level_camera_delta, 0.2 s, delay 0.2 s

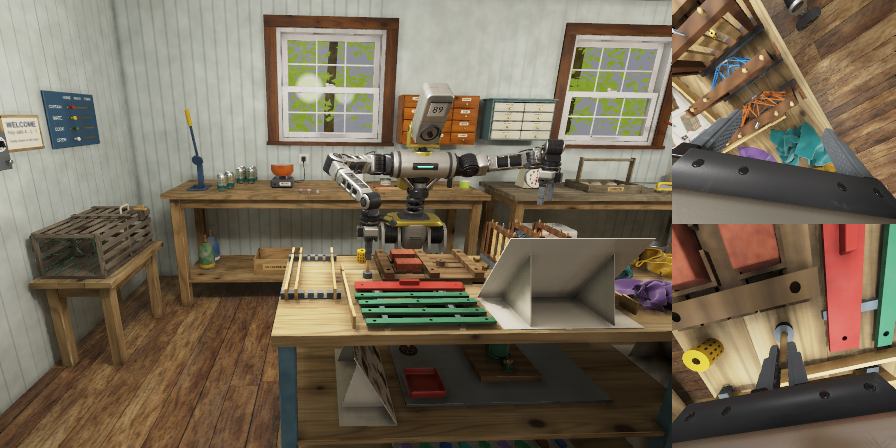R 127 495 1272, 0 100 0, 5 0 -100, 11. L 850 311 1445, 0 100 0, 69 0 72, 110. Base. Camera 1403, 0 28 96, 100 -1 0

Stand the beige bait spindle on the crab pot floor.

R520452505500500500489 L500500500
